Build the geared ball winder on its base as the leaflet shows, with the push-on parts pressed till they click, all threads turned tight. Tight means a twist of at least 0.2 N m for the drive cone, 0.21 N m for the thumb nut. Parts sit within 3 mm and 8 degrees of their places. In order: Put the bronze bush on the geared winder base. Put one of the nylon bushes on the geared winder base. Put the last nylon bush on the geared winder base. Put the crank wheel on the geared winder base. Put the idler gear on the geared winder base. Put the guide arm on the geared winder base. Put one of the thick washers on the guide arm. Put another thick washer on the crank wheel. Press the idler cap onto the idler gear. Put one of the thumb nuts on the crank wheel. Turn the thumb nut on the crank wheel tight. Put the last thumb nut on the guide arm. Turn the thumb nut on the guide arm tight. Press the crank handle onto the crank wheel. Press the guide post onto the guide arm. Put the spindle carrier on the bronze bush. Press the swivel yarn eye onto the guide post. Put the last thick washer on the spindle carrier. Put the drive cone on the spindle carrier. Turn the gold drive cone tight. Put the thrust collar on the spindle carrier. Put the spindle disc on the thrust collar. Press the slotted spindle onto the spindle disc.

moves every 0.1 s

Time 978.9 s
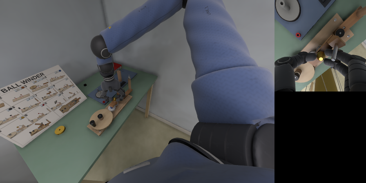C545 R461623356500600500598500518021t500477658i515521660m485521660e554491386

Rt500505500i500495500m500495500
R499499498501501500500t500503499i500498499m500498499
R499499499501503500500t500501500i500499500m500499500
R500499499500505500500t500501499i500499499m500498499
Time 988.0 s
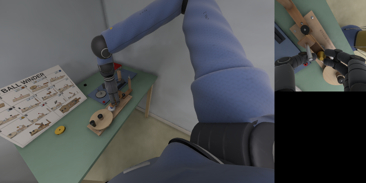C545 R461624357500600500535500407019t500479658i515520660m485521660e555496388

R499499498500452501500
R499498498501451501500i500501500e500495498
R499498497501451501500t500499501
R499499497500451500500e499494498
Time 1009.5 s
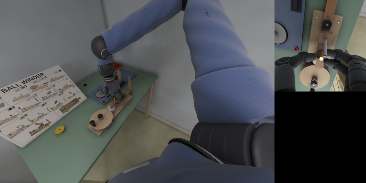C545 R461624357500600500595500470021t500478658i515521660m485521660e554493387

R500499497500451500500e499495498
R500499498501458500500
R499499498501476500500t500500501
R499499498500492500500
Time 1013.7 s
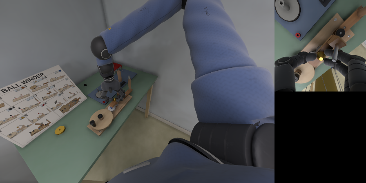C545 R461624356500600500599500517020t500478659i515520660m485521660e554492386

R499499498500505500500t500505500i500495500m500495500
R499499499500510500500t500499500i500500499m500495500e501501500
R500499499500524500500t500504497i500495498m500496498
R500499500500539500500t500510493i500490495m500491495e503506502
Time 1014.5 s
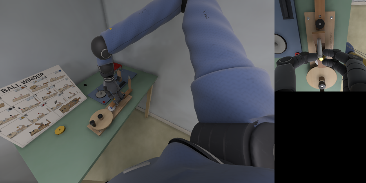C545 R461624357500600500575500434011t500482657i515516659m485516659e555495387

R500498499500548499500e504506503
R500498499500548499500
R500498499500536499500
R500498499500517500500
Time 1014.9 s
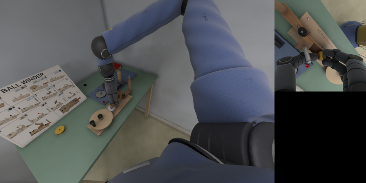C545 R461624357500600500520500402011t500482658i515516659m485516659e556497388

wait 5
R499497499
hold
hold
Rt500509495i500492496m500492496
R499497499500498500500t500503499i500497499m500497499
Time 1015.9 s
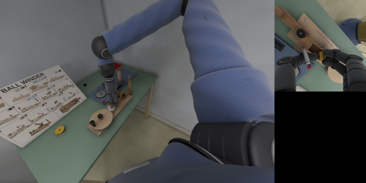C545 R461624357500600500517500401011t500482658i515516659m485516659e556498389

R499497499500495500500t500499500i500501500m500501500e501496498
R499497499500490500500t500498500i500502500m500502500e501497498
R499498498500475500500t500497499i500503499m500503499
R499498498500461500500e500498499
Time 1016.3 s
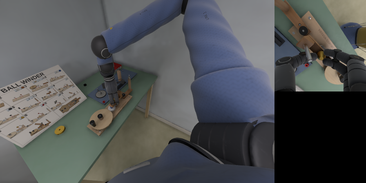C545 R461624357500600500529500404016t500480658i515519660m485518660e555496388

R499498498500454500500t500498499
R499498498500452501500t500499500e500495498
R499499498500451501500
R500499498501452501500
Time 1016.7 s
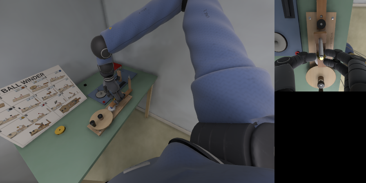C545 R460624357500600500583500444020t500478657i515520659m485520659e554494387

R500500497501452501500m500501500e500495497
R500499497500452500500t500500501i500500501
R499498497500464500500m500501501
R499498498500483500500i500501501
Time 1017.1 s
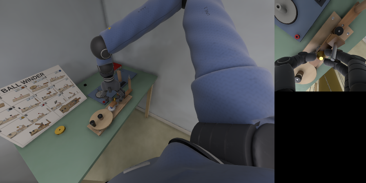C545 R460624356500600500599500514021t500478658i515521660m485521659e553491386

R500499499
hold
hold
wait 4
R499499498500501500500t500505500i500495500m500495500
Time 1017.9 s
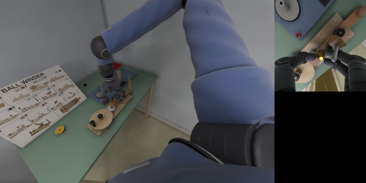C545 R460624356500600500598500517021t500478658i515521660m485521660e553491386

R499499499500502500500
R500499499500505500500i500495500m500495500
R500499499500510500500t500499500i500499499m500499499
R499499499500522500500t500505497i500495497m500495497e502503501
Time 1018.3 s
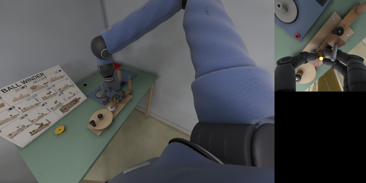C545 R460624356500600500600500509015t500480659i515518661m485518661e554492386

R499499499500535500500t500511493i500491494m500491494
R499499499500541499500t500515491i500488493m500487493
R500499500500541499500i500488494e502506503
R500498499500535499500t500514492i500487494m500488494
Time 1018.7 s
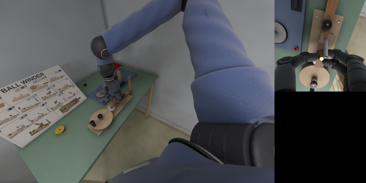C545 R460624357500600499590500456012t500482657i515517659m485516659e554494387

R500498499501528499500m500488494
R500498499500524500500
R500498499500523500500
R500499499500523499500e501502501
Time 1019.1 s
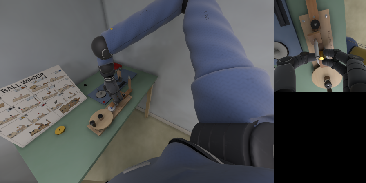C545 R460624357499600500566501425012t500482658i515517660m485516660e556496388

R500499499500523499500
R500499499500523499500
R500499499500523499500
R500499499500524499500
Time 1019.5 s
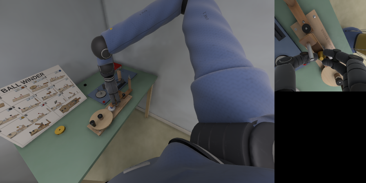C545 R461624357500600500538500407012t500482658i515517660m485516660e555496388

R500499499499522500500e503503501
R500499498499514500500
hold
hold
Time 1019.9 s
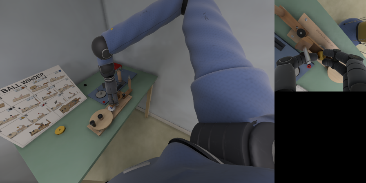C545 R461624357500600500518500402012t500482658i515516660m485516660e556497388

Rt500511494i500491496m500491495
R500499498500499500500t500504499i500497499m500497499
R499499498500495500500t500499500i500501500m500501500
R499499498500490500500t500498500i500502500m500502500
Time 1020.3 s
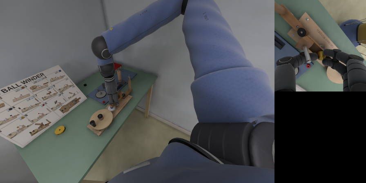C545 R461624357500600500523500403014t500481658i515518660m485517660e555497388

R499499498500475500500t500497500i500503500m500503500
R499499498500460500500t500497500m500503500e500498499
R499499498500452500500i500502500
R499499498500450500500e499495497
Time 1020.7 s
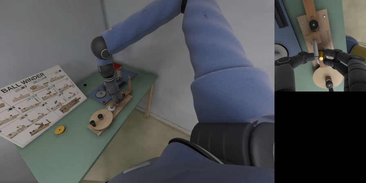C545 R461624357500600500573500431020t500478658i515520660m485520660e555495388

R499498498500450501500m500501500
R499498498500450501500m500501500e500495497
R500499498501450500500
R500499497501450500500
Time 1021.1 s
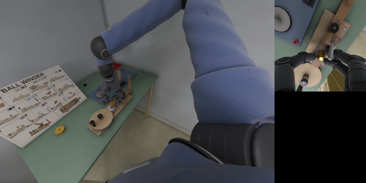C545 R460624356500600500600500499021t500477658i515521660m485521660e553492386

R499499497500463501500e502498499
R499498498500483501500
R500498499500496500500t500500501
hold
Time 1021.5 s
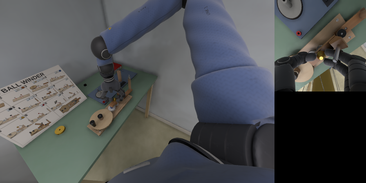C545 R460624356500600500597500523021t500477658i515521660m485521660e553491386

Rt500501501m500499500
R499499499500501500500t500505500m500495500
R500499499500502500500
R500499499500504500500t500505500m500495500
R500499499500507500500t500499500m500495500
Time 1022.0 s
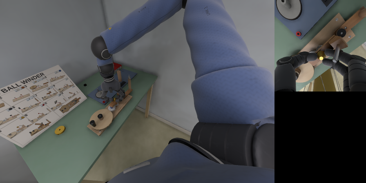C545 R460624356500600500598500520016t500481659i515521660m485517660e554491386

R500499499500515499500t500502498i500497499m500497499
R500499500500525499500t500508495i500492497m500493496
R499499500500532500500t500515491i500488494m500490493e501504501
R499499500500534500500t500515491i500489494m500489493
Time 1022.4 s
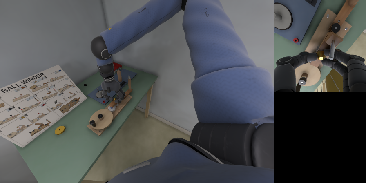C545 R460624356500600500599500488012t500482658i515518659m485515660e554492386

R500498500500532500500t500515492i500489495m500488494
R501498500500528500500
R501498499500526499500
R501498499500525499500e502503501
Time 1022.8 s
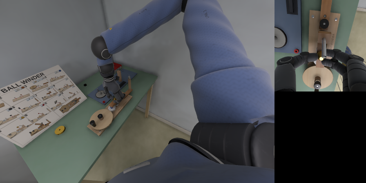C545 R460624357500600500586500448011t500482658i515517659m485515659e554494387

R500498499500521500500
R500498498500515500500
R500498498500511500500m500486493
R500498497500509500500
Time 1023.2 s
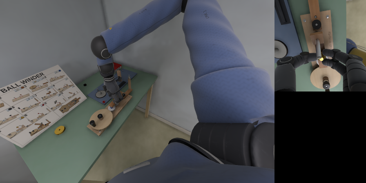C545 R461624357500600500572500430011t500482658i515515659m485516660e555495387

R500498497500509500500
R499498497500509500500
R499498497500509499500
R499498497500509499500
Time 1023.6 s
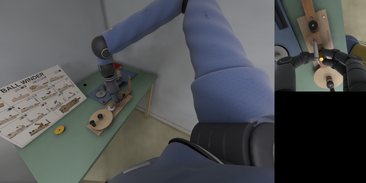C545 R461624357500600500563500423010t500482658i515514659m485517660e555496387

R499498497500509500500e501500500
R499498497500509500500
R499498497500510500500
R499498497500510500500
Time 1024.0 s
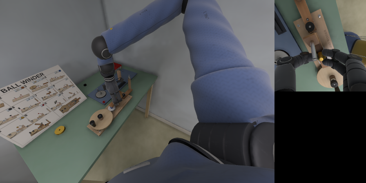C545 R461624357500600500553500415010t500482658i515514659m485517660e556496387

R499498497501507500500
hold
R498498497500502499500i500495496m500484492
hold
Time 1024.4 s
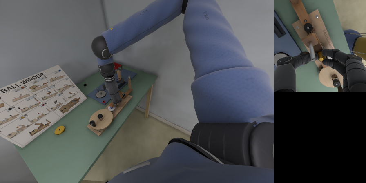C545 R461624357500600500549500413010t500482658i515513659m485517660e555496388

R500499499500500500500
hold
hold
hold
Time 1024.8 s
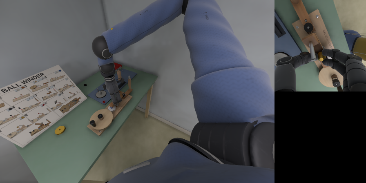C545 R461624357500600500550500413010t500483658i515514659m485517660e556496388

hold
Rt500508496i500497498m500490496
Rt500501500i500499500m500499500
Rt500499500i500501500m500501500
Rt500497500i500503500m500502500
R499499498t500496500i500505500m500503500
Rt500494501i500509500m500505500
Rt500495500i500509500
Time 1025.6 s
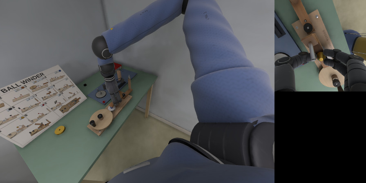C545 R461624357500600500549500413020t500478658i515518659m485521661e556496388

Rt500498500i500507500m500502499
Ri500502501
hold
hold
hold
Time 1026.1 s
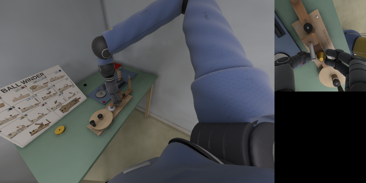C545 R461624357500600500549500413025t500476658i515524660m485523660e556496388

R499493498
R498486498500501500500
R495478499500502500500
R491475501500504499500
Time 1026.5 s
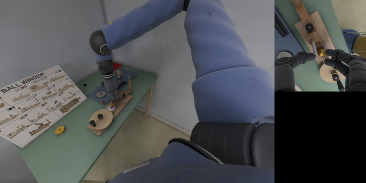C545 R460618357500600500547500412025t500476658i515523660m485523660e557493387

R480478504500515499500e489489495
R470484507500527500500e479494497
R461491511500534500500
R457499513500535499500
